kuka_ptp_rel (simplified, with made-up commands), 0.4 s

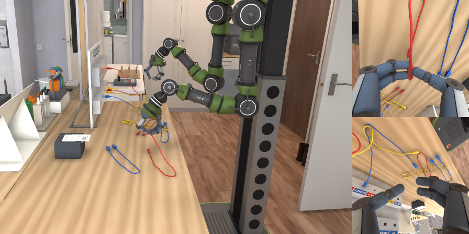R joints 34 -6 136 11 -87 -162, 422 -368 1033, 22 26 -94, -76 65 0, 21, tips 0 -20 130, 12 18 131, -12 19 131. L joints -9 -11 117 -12 -66 -151, 462 168 894, 6 -12 -99, 96 29 2, 5, tips 0 11 128, 12 -11 130, -12 -11 130. Torso joints 687. Base. Camera 541 1526 1429, -14 -94 -31, -99 13 5

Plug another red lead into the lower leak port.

R: PTP_REL {A1 0.09, A2 -0.08, A3 0.12, A4 0.08, A5 -0.02, A6 -0.05}
R: GRIP(21.3)
L: PTP_REL {A1 1.01, A2 12.43, A3 -5.95, A4 -5.71, A5 -8.88, A6 13.79}
L: GRIP(0.0)
